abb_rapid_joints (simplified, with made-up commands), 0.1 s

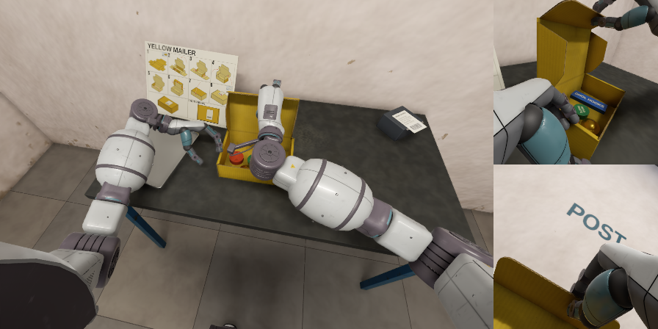R joints 50 25 -70 110 -51 -71 84, 710 58 1067, 88 2 -47, 47 0 88, 0, tips 22 49 153, 30 66 156, 6 67 154. L joints 28 24 3 84 80 -93 -21, 596 251 874, -42 -57 -70, -77 63 -5, 62, tips 22 -17 153, 29 -100 155, 5 -99 155. Torso joints 549. Base. Head 11 54. Camera 121 14 1519, 57 12 -81, 20 -98 0
T_ROB_R: MoveAbsJ [50.1,24.7,-69.6,110.3,-51.1,-71.0,83.7], v10, fine, tool0;
T_ROB_R: g_MoveTo 0.0;
T_ROB_R: Set_thumb [21.7,49.5,152.9];
T_ROB_R: Set_index [29.7,65.8,155.6];
T_ROB_R: Set_middle [6.4,67.2,153.8];
T_ROB_L: MoveAbsJ [27.5,23.9,2.9,83.8,80.3,-93.4,-21.3], v10, fine, tool0;
T_ROB_L: g_MoveTo 62.1;
T_ROB_L: Set_thumb [21.7,-17.0,152.9];
T_ROB_L: Set_index [29.2,-99.6,155.0];
T_ROB_L: Set_middle [5.5,-99.3,155.2];
Set_torso [548.8];
Set_base [0.0,0.0,0.0];
Set_head [11.4,54.4];

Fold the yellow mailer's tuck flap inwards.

T_ROB_R: MoveAbsJ [49.0,24.4,-70.9,106.5,-59.9,-69.6,89.2], v200, fine, tool0;
T_ROB_R: Set_thumb [25.5,82.7,137.4];
T_ROB_R: Set_index [28.4,39.6,143.3];
T_ROB_R: Set_middle [6.8,58.0,149.1];
T_ROB_L: MoveAbsJ [28.1,24.1,1.9,83.3,79.0,-93.6,-20.3], v100, fine, tool0;
T_ROB_L: g_MoveTo 63.6;
T_ROB_L: Set_thumb [21.6,-17.2,152.9];
T_ROB_L: Set_index [25.7,-97.9,155.1];
T_ROB_L: Set_middle [5.1,-103.4,156.1];
Set_torso [547.5];
